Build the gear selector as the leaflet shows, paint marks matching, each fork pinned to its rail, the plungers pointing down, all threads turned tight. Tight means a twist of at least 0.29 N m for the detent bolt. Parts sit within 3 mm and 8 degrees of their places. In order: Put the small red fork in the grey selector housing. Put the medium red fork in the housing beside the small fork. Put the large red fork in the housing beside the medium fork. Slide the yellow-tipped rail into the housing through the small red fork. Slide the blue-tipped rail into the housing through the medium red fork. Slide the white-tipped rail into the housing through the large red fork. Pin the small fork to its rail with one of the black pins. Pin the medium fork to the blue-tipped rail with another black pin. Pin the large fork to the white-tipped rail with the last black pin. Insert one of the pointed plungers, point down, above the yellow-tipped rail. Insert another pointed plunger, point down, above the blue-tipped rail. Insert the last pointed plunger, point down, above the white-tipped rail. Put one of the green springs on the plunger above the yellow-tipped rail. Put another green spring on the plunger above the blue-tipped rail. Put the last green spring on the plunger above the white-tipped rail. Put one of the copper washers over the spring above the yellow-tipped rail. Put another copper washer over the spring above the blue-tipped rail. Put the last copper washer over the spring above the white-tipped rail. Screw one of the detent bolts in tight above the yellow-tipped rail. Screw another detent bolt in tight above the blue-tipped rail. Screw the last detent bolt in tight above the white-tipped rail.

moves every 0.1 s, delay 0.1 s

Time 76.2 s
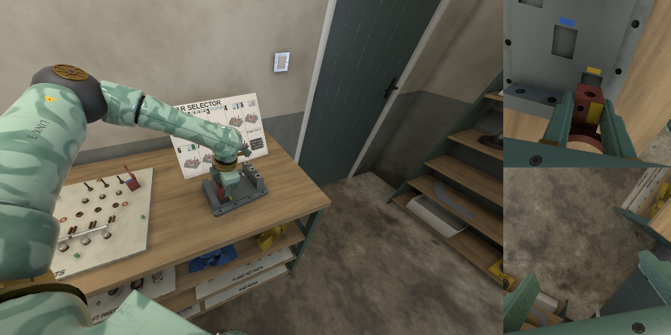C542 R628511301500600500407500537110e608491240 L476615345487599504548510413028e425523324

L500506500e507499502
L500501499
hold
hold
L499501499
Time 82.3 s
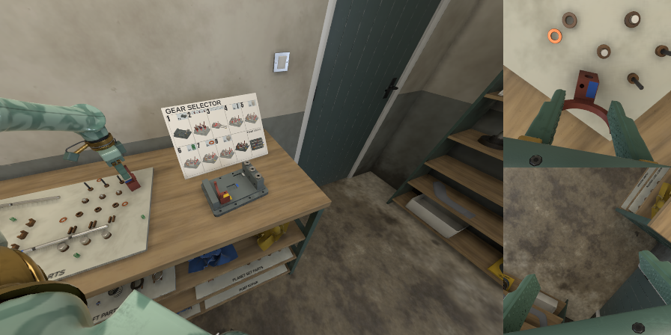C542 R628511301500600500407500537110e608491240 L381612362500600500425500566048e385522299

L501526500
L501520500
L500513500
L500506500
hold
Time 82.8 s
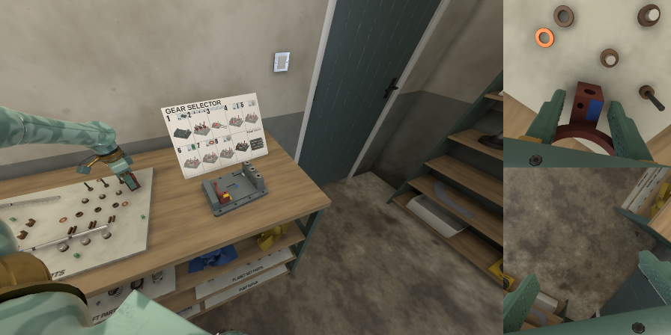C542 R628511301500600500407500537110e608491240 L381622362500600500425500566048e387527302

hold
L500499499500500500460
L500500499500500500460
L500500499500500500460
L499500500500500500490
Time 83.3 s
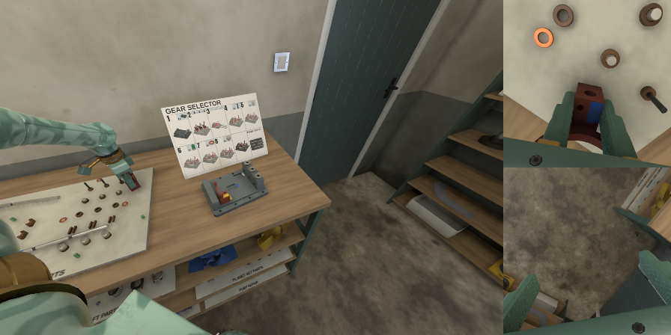C542 R628511301500600500407500537110e608491240 L381622362500600500425500566028e387527302

L499500500500500500490
L500500499500500500490
L500500499
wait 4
L500492499
L499482499
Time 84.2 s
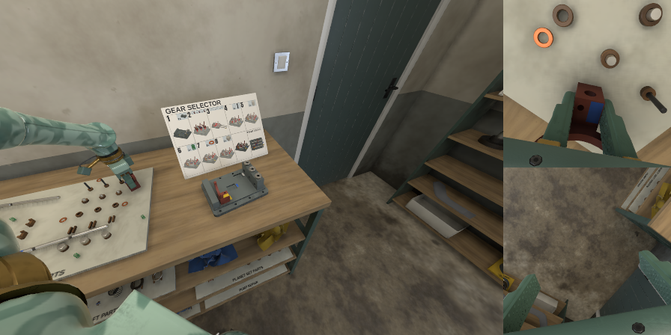C542 R628511301500600500407500537110e608491240 L381622362500600500425500566028e386526302

L500466500e495484490
L501454499500498500500e496477488
L507448499501492500500e499471489
L514452500501484501500e505468491
L525468500501470501500e509473497
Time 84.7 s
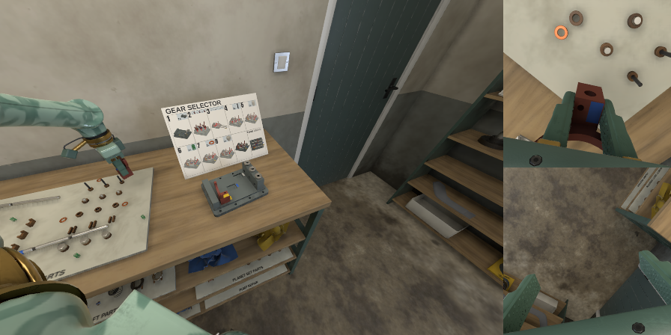C542 R628511301500600500407500537110e608491240 L384600362500600502418499557028e385514296

L535485501501458501500e516475505
L540494501502451501500e521477510
L542495501502450502500e524479512
L542495500502449502500e524483513
L542495500502449502500e521490513
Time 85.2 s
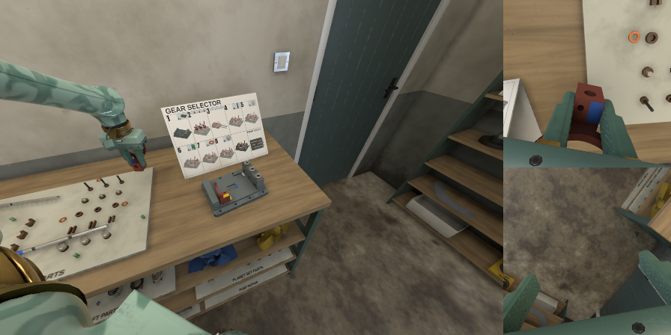C542 R628511301500600500407500537110e608491240 L404596363494600502403495475028e396502301

L542495500501450502500e518497513
L542495500500450502500e516502514
L543495499500449502500e516504515
L543496499500449502500e516506515
L543496499499449501500e515509515
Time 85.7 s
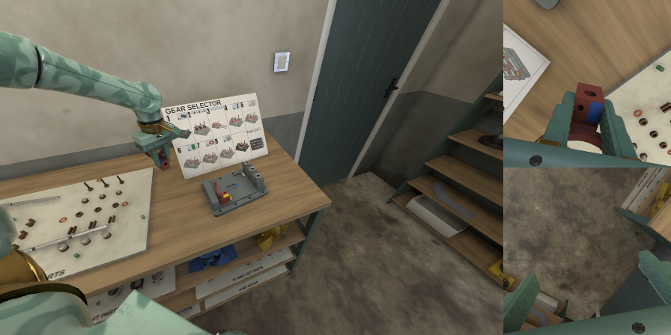C542 R628511301500600500407500537110e608491240 L427594363490599494463491407028e406503309

L543495499499450501500e515509514
L540496499499453501500e519503512
L536496499499458500500e522498510
L528496499499468500500
L519497499499479500500
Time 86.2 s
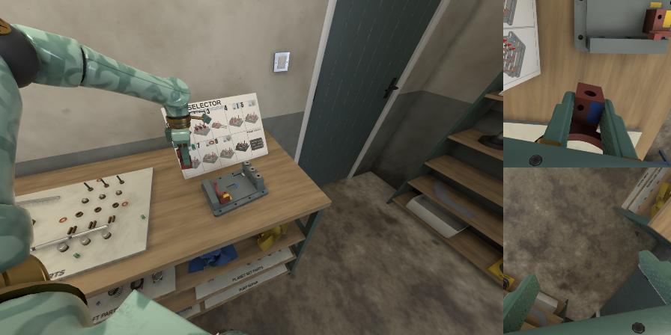C542 R628511301500600500407500537110e608491240 L446593362496599486540488409028e416504314

L509497500499489500500e513494502
L502498500500496500500
hold
L499499499
hold
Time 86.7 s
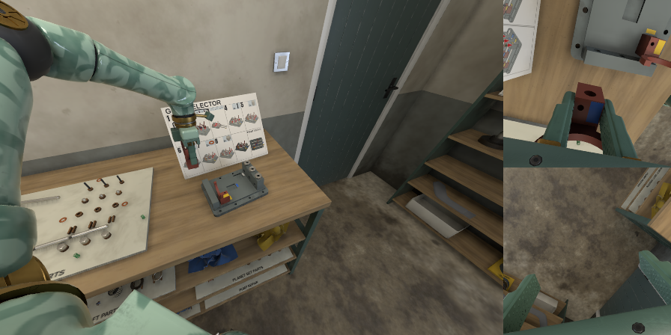C542 R628511301500600500407500537110e608491240 L449593363498599485549488414028e420502315

hold
B501496500
B505485500
B511471500
B516459499
B518451499
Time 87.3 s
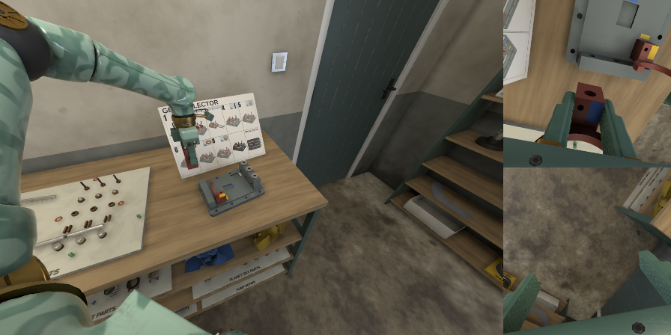C542 R628511301501600500407500537110e612491240 L449593363498599485549488414028e423502315

B518450500
B516455500
B513465499
B508480500
hold
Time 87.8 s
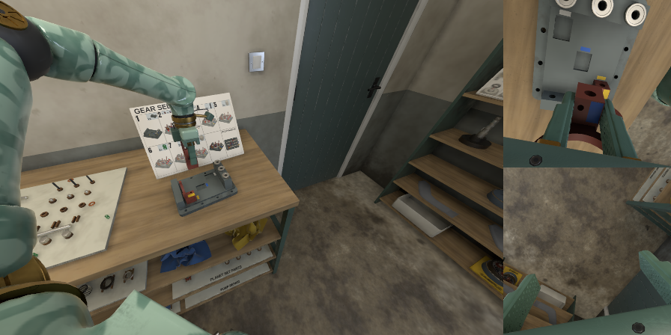C542 R628511301500600500407500537110e607491241 L448592363498599485549488414028e419502315

hold
hold
hold
hold
hold
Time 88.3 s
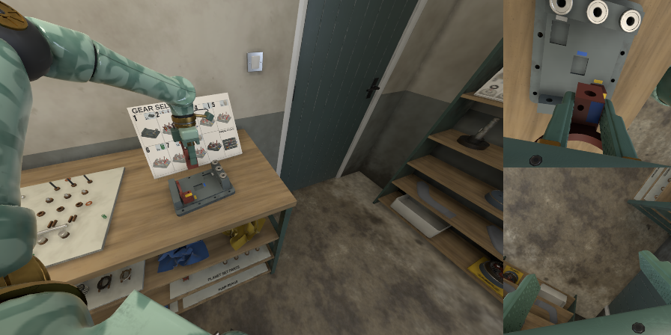C542 R628511301500600500407500537110e608491240 L449593363498599485549488414028e419502315

hold
hold
hold
hold
L499514499
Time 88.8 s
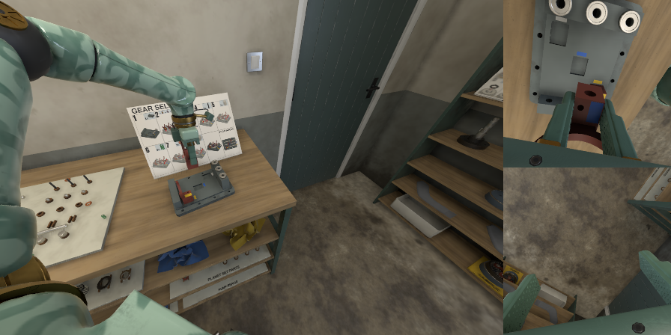C542 R628511301500600500407500537110e608491240 L449593363498599485549488414028e420502315

L498531500e500519510
L498544500e500527513
L498547500
L498541499
L499529499
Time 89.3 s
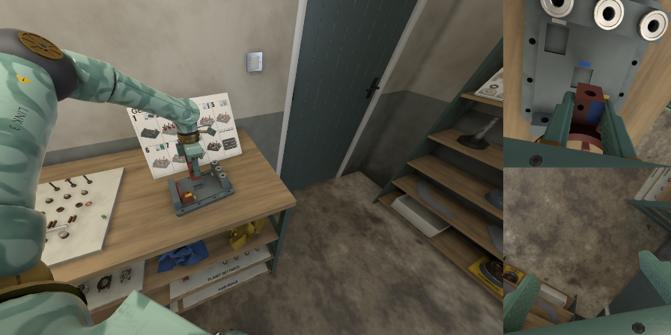C542 R628511301500600500407500537110e608491240 L448610362498599484549487414028e420512320

L500514499
L500504500
hold
hold
L499501499500500501500
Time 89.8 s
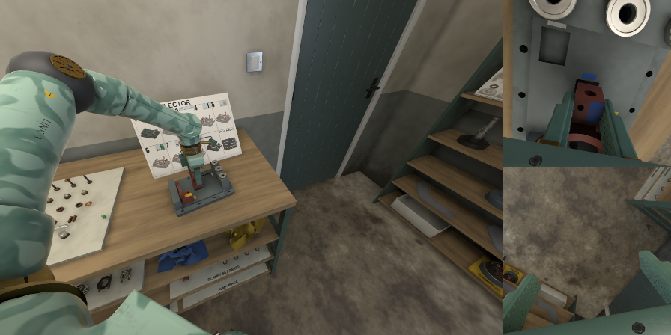C542 R628511301500600500407500537110e608491240 L448618363498599485549488414028e421517322

L499504499
L499504499
L500503500
L500501501
L501499503
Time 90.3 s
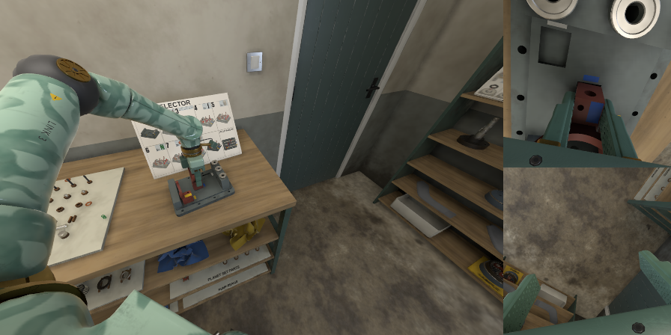C542 R628511301500600500407500537110e608491240 L447621363497599485549488414028e422519322

L501499502
L500500501
L500502501504500500500
L499502500506500500500
L499502500508500499500
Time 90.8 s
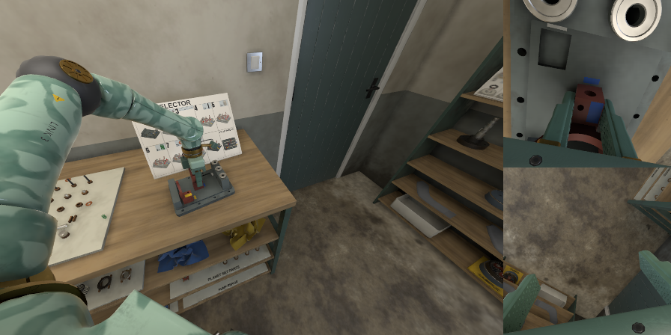C542 R628511301500600500407500537110e608491241 L447621363497599489549491413028e422518322

L499501499508500499500
L499500499507500499500
L499500499505500499500
L499500499
hold
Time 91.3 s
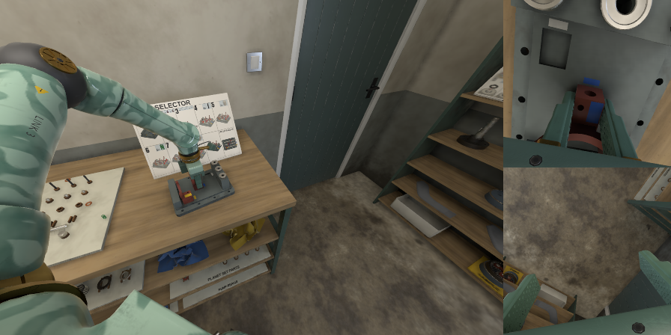C542 R628511301500600500407500537110e608491240 L447622362499600499549500413028e420514320

hold
L499500499500500500514
hold
hold
L500500500
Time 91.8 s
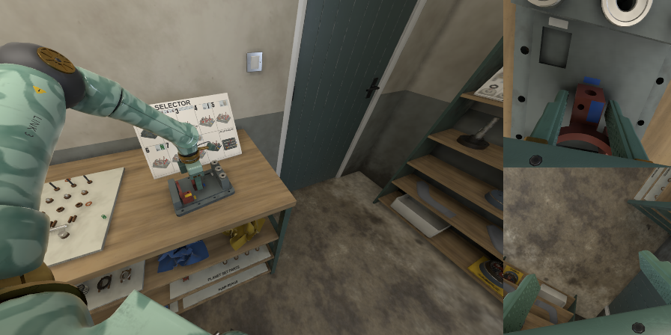C542 R628511301500600500407500537110e608491240 L447622362499600499549499413042e420515320

L500493500
L500482500
L501468500
L503457501e500473488
L496458501500508500500
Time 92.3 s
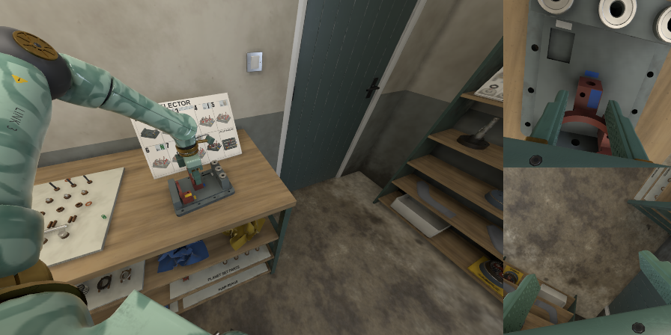C542 R628511301500600500407500537110e608491240 L448610363500600499549500413042e419507317

L480469501500521500500
L463482500499533500506
L452492499499541500500
L448497499500545501500
L448497499500546501500
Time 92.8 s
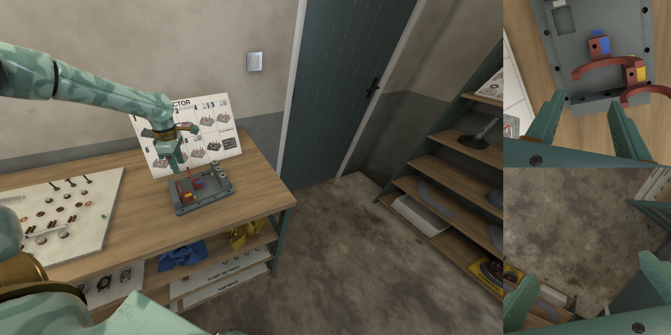C542 R628511301500600500407500537110e608491240 L429600363500600500490500400048e400509307

L447497499499547500500
L447498499499547500500
L447498499500547501500
L447497499500546501500
L447497499500546500500
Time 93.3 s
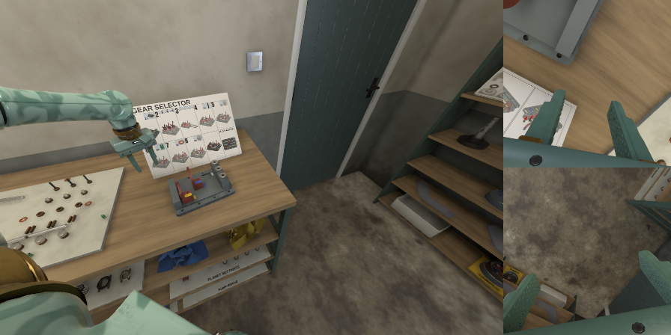C542 R628511301500600500407500537110e608491240 L404599363500600501423500436048e385520298

L447498499500547500500
L450498499500545501500
L454498499500540501500
L462498500500532501500
L473498500500524501500
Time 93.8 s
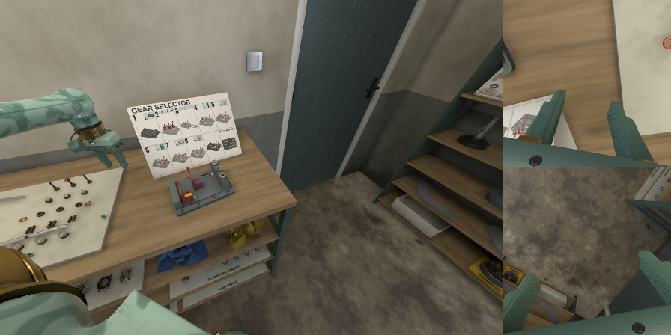C542 R628511301500600500407500537110e608491240 L376598363501600500401501515048e378530291

L484498500500514501500
L493498500500506501500
hold
hold
hold
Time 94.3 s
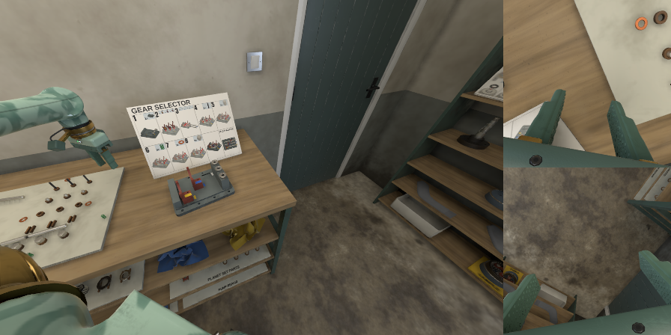C542 R628511301500600500407500537110e608491240 L372597363500600500404500528048e378530292

B500501501
B499505503
L500500500 B497511505
B496516508
B495522511
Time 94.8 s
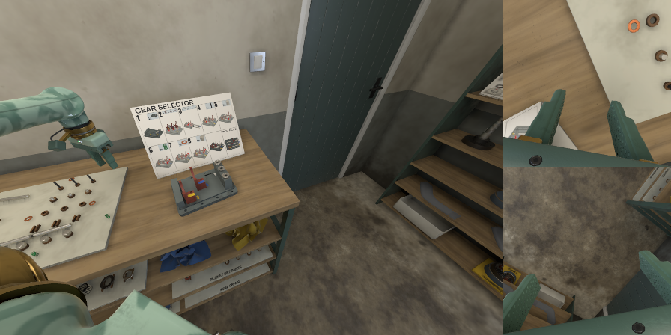C542 R628511301500600500407500537110e607491240 L372597363500600500404500528048e378530292

B493527514
B492532516
B491536518
B490539520
B489542522
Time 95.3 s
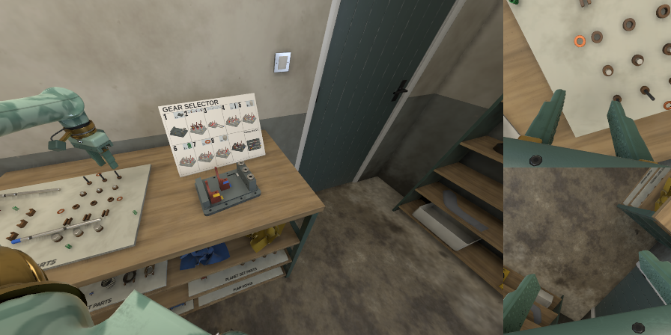C542 R628511301500600500407500537110e608491240 L372598363500600500404500528048e378530292

B488545523
B488547524
B488548524
B487548524
B487548524
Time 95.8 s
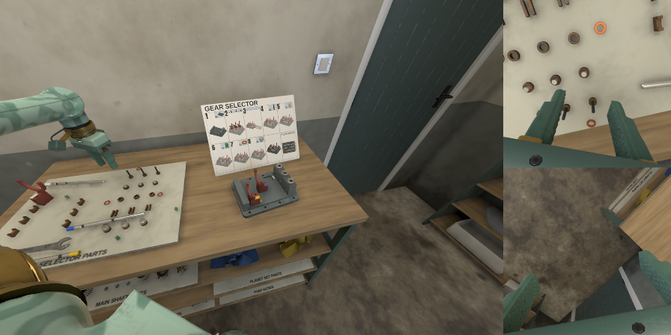C542 R628511301500600500407500537110e608491240 L372598363500600500404500528048e378530292

B488546524
B489545523
B489543521
B490539520
B491535518
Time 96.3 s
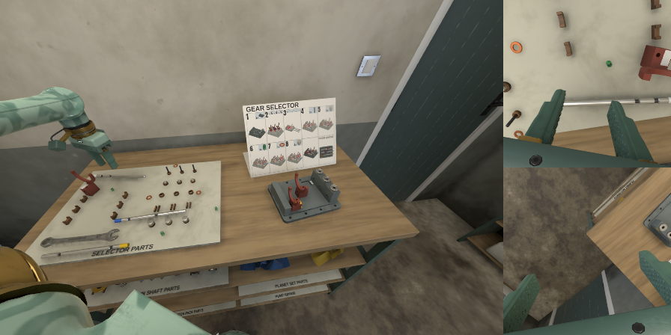C542 R628511301500600500407500537110e608491240 L372598363500600500404500528048e378530292

B492531516
B493526513
B495521510
B496515508
B498509505
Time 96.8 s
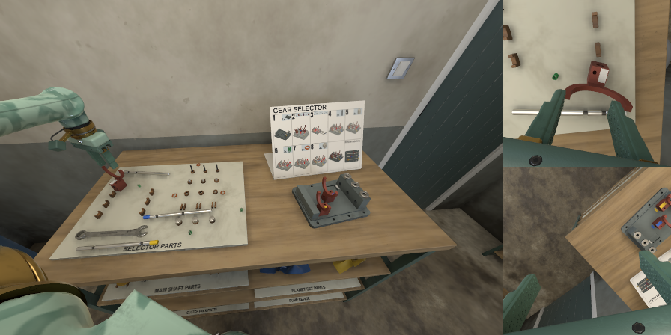C542 R628511301500600500407500537110e608491240 L372598363500600500404500528048e379530292

B499504502
hold
hold
hold
hold
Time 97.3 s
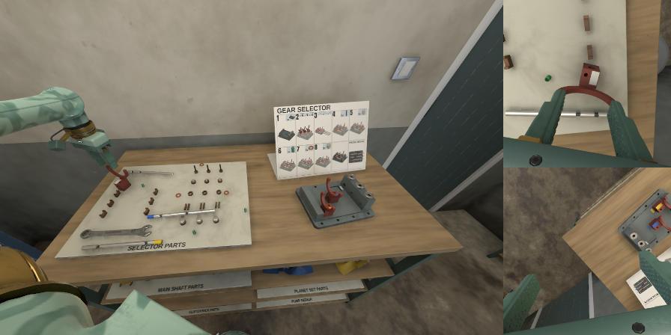C542 R628511301500600500407500537110e608491240 L372598363500600500404500528048e378530292

L498508499
L496515498
L496512497
L498504499
L500500500
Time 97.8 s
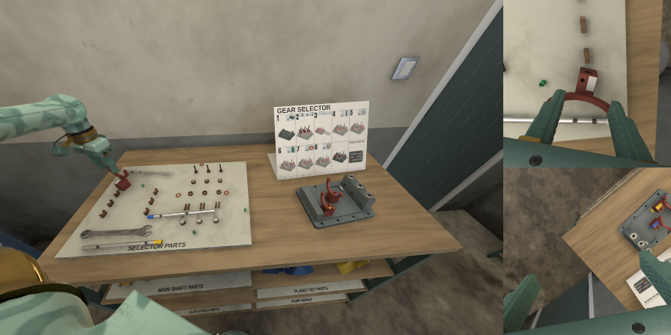C542 R628511301500600500407500537110e608491240 L371602362500600500404500528048e378531292

hold
L500501499
L500510500
L501520500
L501526501
L500527501
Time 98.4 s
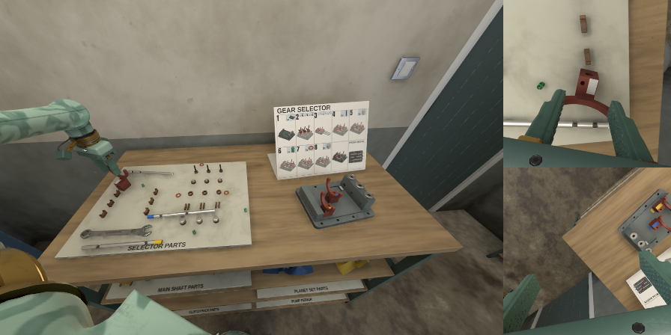C542 R628511301500600500407500537110e608491240 L371608362500600500404500528048e380531294

L500527500
L500526500
L500520500
L500514500
L500507500
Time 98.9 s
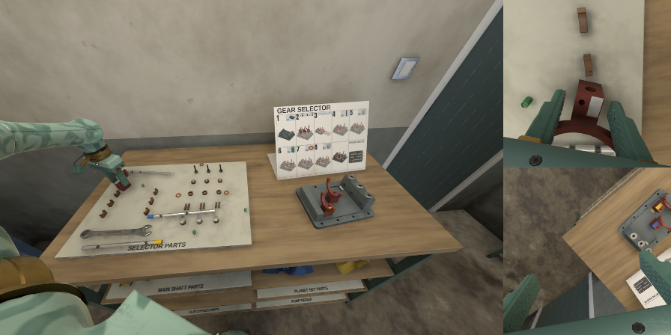C542 R628511301500600500407500537110e608491240 L371621362500600499404500528048e383534299

hold
hold
L500499499501500501460
L500499499500500501460
L500499499500500500460
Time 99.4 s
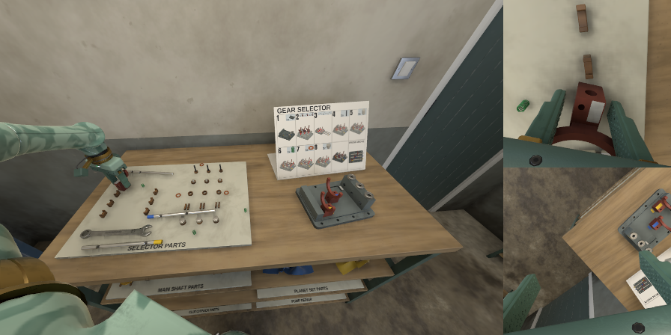C542 R628511301500600500407500537110e608491240 L371622362499600500404499528029e383534299

L500500500500500500490
L500500500500500500490
L500500500500500500490
hold
hold
hold
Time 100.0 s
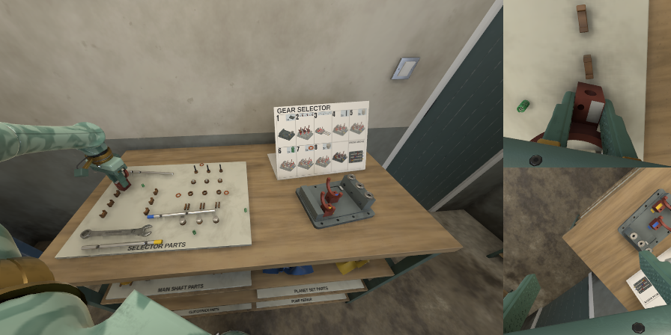C542 R628511301500600500407500537110e608491240 L371622363499600500404499528028e383534299

hold
L500492499
L499483499
L500469499
L501458499500499500500
L506451499500495500500
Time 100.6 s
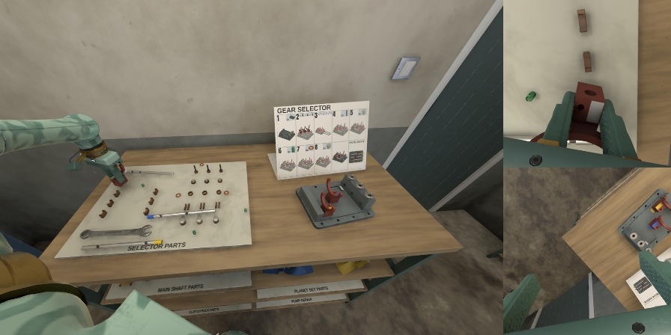C542 R628511301500600500407500537110e608491240 L371611362499600500404499527028e380531294

L514452499500489500500
L529467499501476501500e495497492
L543483498501465502500e500493499
L551492498501459503500e506485506
L553493499501457502500e512477512
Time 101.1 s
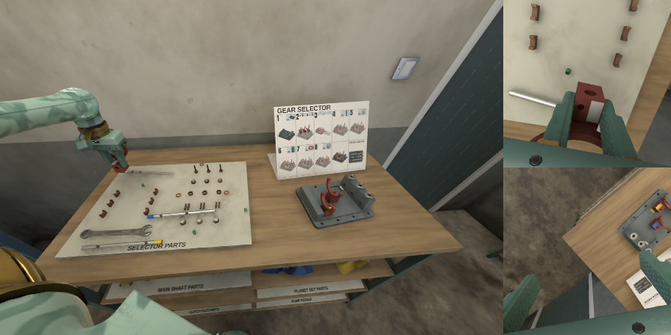C542 R628511301500600500407500537110e608491240 L388596362495600501402496480028e378527291

L554494498501457502500
L554494498501457503500
L555494498500457503500
L555494497500457502500
L555494497500457502500
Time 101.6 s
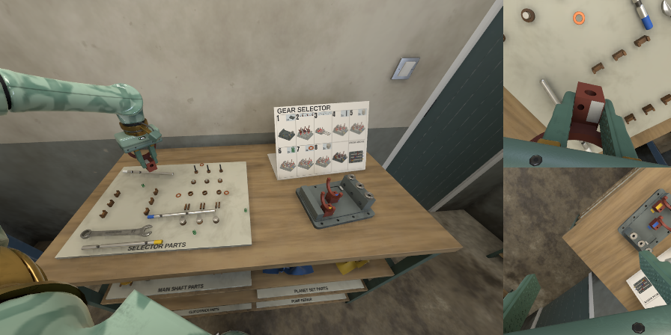C542 R628511301500600500407500537110e608491240 L417594361491599496446492416028e394510303

L554494497499457502500e544477522
L553495497498459502500e537490520
L549496497498463501500e528499517
L538497498499471501500e521500512
L526496499499480500500e517497507
